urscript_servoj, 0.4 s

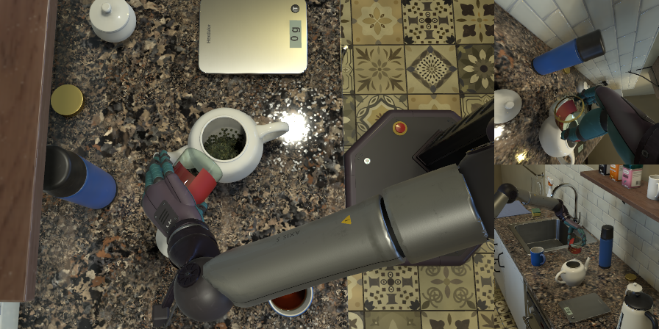R joints 19 58 -7 56 -45 70 65, 570 -376 186, -46 -13 -88, 19 -98 5, 68, tips 20 11 128, 25 94 127, 1 94 131, -13 107 122, -28 104 102. Torso joints 822. Camera 568 -226 1022, -12 -13 -98, -71 70 -1
servoj([0.3384, 1.0158, -0.1283, 0.9762, -0.7825, 1.2236, 1.1288])
rq_move(75)
set_thumb([0.020, 0.011, 0.128])
set_index([0.025, 0.094, 0.127])
set_middle([0.001, 0.094, 0.131])
set_ring([-0.013, 0.107, 0.122])
set_little([-0.028, 0.104, 0.102])
set_torso([0.822])

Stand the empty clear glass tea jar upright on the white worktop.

servoj([0.3826, 0.9137, -0.0787, 1.1327, -0.7482, 0.9015, 1.3710])
rq_move(115)
set_thumb([0.020, 0.044, 0.123])
set_index([0.025, 0.077, 0.128])
set_middle([0.001, 0.082, 0.130])
